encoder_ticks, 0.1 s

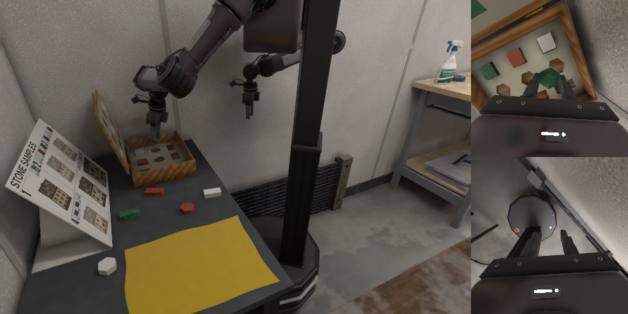R joints -55 12 -9 130 1 -74 14, 174 -197 917, 0 0 -100, 0 -100 0, 44. L joints 38 21 -58 72 -62 -54 121, 516 105 902, 22 5 -97, 20 -98 -1, 39. Torso joints 930. Base. Camera -116 992 1393, 25 -83 -50, -96 -29 -1
1426,2184,1948,3522,2061,1210,2203,44,2485,2292,1384,2865,1345,1433,3423,39,930,0,0,2048

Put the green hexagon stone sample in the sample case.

1424,2185,1947,3523,2062,1211,2204,44,2507,2241,1338,2752,1454,1474,3335,33,930,0,0,2048
